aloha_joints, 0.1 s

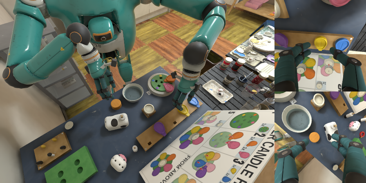R joints 68 33 -47 126 52 -104 101, 410 -10 134, 35 21 -91, 92 -27 29, 61, tips 0 -40 146, 12 38 147, -12 38 147. L joints 62 68 -48 105 68 -83 -19, 515 295 74, 24 2 -97, -38 92 -7, 51, tips 0 34 145, 12 -34 147, -12 -33 147. Torso joints 461. Base. Camera 732 45 568, -55 10 -83, 23 97 -4
[1.083, 1.191, -0.841, 1.839, 1.190, -1.440, -0.324, 0.40, 0.000, 0.034, 0.145, 0.012, -0.034, 0.147, -0.012, -0.033, 0.147, 1.195, 0.574, -0.821, 2.200, 0.902, -1.817, 1.757, 0.48, 0.000, -0.040, 0.146, 0.012, 0.038, 0.147, -0.012, 0.038, 0.147, 0.461, 0.000, 0.000, 0.000]

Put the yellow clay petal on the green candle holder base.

[1.082, 1.192, -0.841, 1.841, 1.189, -1.440, -0.322, 0.41, 0.000, 0.035, 0.145, 0.012, -0.034, 0.147, -0.012, -0.034, 0.147, 1.195, 0.574, -0.821, 2.200, 0.902, -1.817, 1.757, 0.48, 0.000, -0.039, 0.145, 0.012, 0.039, 0.147, -0.012, 0.039, 0.146, 0.461, 0.000, 0.000, 0.000]
